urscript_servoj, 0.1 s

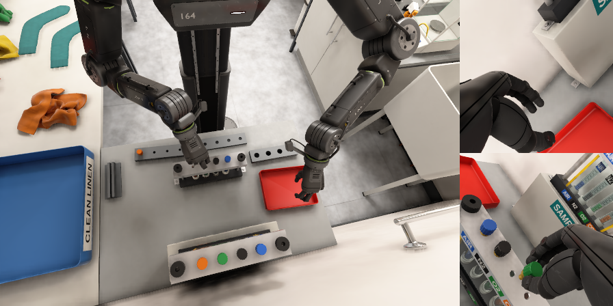R joints -6 24 -34 128 3 -75 23, 365 -85 208, -1 0 -100, 94 34 -1, 13, tips 13 27 104, 20 53 105, 5 54 105, -9 35 47, -18 35 43. L joints 48 52 -81 103 26 -49 60, 511 204 193, 0 0 -100, -99 17 0, 34, tips 13 -16 104, 20 -63 106, 6 -63 105, -9 -34 55, -18 -33 50. Torso joints 928. Base. Camera 591 -86 829, -34 14 -93, 20 98 8
servoj([-0.0986, 0.4252, -0.5961, 2.2393, 0.0527, -1.3055, 0.4089]) # right
rq_move(213) # right
set_thumb([0.013, 0.027, 0.104]) # right
set_index([0.020, 0.053, 0.105]) # right
set_middle([0.005, 0.054, 0.105]) # right
set_ring([-0.009, 0.035, 0.047]) # right
set_little([-0.018, 0.035, 0.043]) # right
servoj([0.8434, 0.9133, -1.4064, 1.7911, 0.4599, -0.8521, 1.0496]) # left
rq_move(149) # left
set_thumb([0.013, -0.016, 0.104]) # left
set_index([0.020, -0.063, 0.106]) # left
set_middle([0.006, -0.063, 0.105]) # left
set_ring([-0.009, -0.034, 0.055]) # left
set_little([-0.018, -0.033, 0.050]) # left
set_torso([0.928])
set_base([0.000, 0.000, 0.0000])

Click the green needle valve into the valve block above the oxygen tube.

servoj([-0.0890, 0.3963, -0.6169, 2.1719, 0.0277, -1.2572, 0.4103]) # right
rq_move(255) # right
set_thumb([0.015, 0.046, 0.097]) # right
set_index([0.019, 0.045, 0.103]) # right
set_middle([0.005, 0.045, 0.102]) # right
set_ring([-0.008, 0.035, 0.047]) # right
servoj([0.8428, 0.9140, -1.4062, 1.7930, 0.4590, -0.8524, 1.0505]) # left
rq_move(148) # left
set_middle([0.005, -0.063, 0.105]) # left
set_little([-0.018, -0.033, 0.049]) # left
set_base([0.000, 0.000, 0.0001])
